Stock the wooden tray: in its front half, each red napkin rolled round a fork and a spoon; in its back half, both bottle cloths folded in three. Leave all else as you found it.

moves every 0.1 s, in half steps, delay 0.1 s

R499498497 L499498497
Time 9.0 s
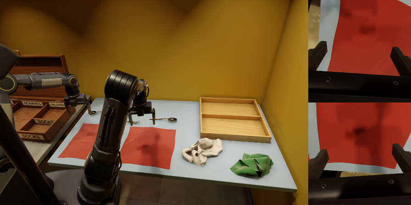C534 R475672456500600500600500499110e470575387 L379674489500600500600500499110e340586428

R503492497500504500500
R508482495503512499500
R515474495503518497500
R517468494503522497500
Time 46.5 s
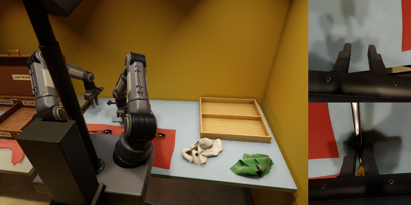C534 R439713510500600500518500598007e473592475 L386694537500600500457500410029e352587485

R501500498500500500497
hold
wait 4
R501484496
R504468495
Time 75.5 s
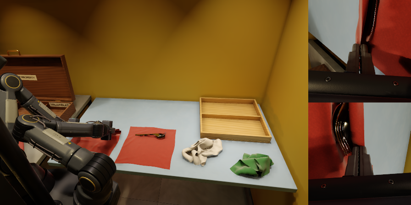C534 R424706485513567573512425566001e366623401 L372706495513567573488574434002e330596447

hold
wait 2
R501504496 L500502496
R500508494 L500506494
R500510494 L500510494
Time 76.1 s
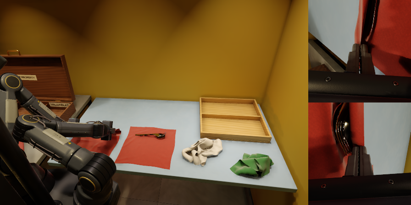C534 R424706485513567573512425566001e365624401 L372706494513567573488574434002e330597448

R500510494 L498510493
hold
hold
L501500498
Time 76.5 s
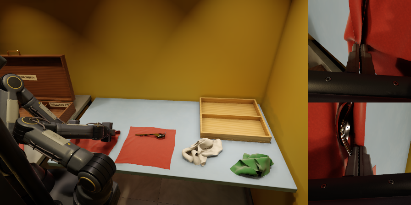C534 R424707484513566574512425565001e365625401 L372708493514567573488574434002e330598449

hold
R503502497498500499515 L501498498500500500514
hold
R503502497500502500500
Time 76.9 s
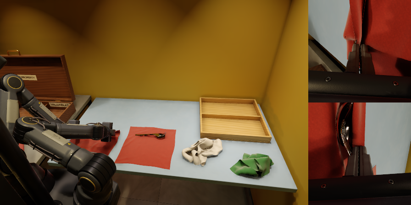C534 R424708484513567573512425566001e365625401 L372708493514567573488574434002e330598449

hold
hold
hold
hold
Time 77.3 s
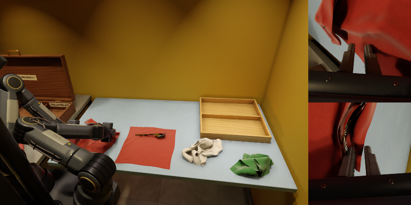C534 R424708484514567573512426566016e365625401 L372708493513567573488574434016e330598449

hold
R498496493 L501496492
R499494487 L499494487
R498490478 L498490478
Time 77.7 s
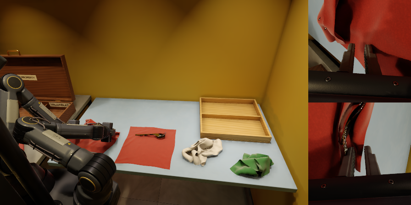C534 R424707483514567573512426566016e365625399 L371708493513567573488574434016e330597448

R497486473 L497486473
R496482471497500501500 L496480471497500501500e503476480
R497478473493500502503 L495478473495500502503e502468471
R498476476491500501500 L498474478490500503500
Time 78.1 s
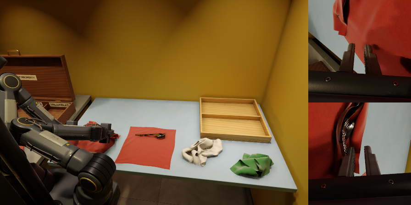C534 R423704477513568572512427567016e366618395 L370704487513568572488573433016e329593444

R500476478489500502504 L498476478489500502504
R498478482489500502500 L498478482489500502500
R500484489491500501500 L500484489491500501500
hold
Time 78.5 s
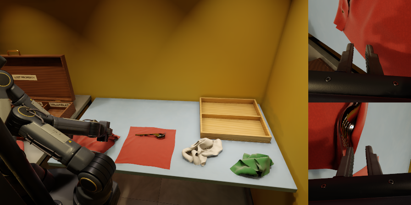C534 R422700474512573567513432572020e372607393 L370700484512573567487568428020e328587437

hold
L501498498
R501498498
hold
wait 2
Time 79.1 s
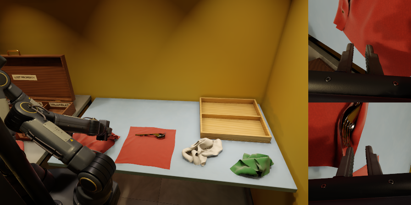C534 R422699473512574566513433573020e374603393 L370699483512574566487567427020e328586435

R495498492497504501500 L499498497497504501500
R487498482495510502500 L497498497495510502500
R479498471490516503500 L493496495490516503500
R474498462486520503500 L489496494486520503500
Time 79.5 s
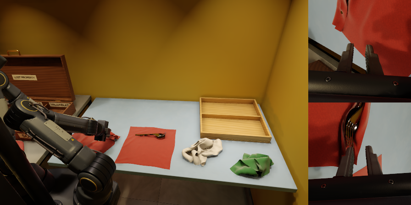C534 R420699471515576563518435574020e376600392 L369699483515576563482565426020e327585434

R472496462486520503500 L486496493485522505500
R474494462485520505500 L486496493485520505500
R472494462483520506500 L486496491483520506500
R474496462483518506500e588458527 L490498488483520506500
